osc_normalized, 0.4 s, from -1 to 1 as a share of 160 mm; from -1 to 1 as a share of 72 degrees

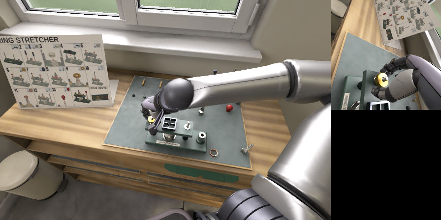R 415 -89 925, -2 -1 -100, 91 41 -2, 31, tips 13 17 104, 19 61 106, 5 61 105, -8 34 55. Base. Head -20 51. Camera 121 -28 1348, 59 -21 -78, -34 -94 0

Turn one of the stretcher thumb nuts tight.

[0.006, 0.000, 0.002, 0.003, -0.004, 0.066, 0.23, 0.000, 0.000, 0.000, 0.000, 0.000, 0.000, 0.000, 0.000, 0.000, 0.000, 0.000, 0.000, 0.000, 0.000, 0.000, 0.000, 0.000]
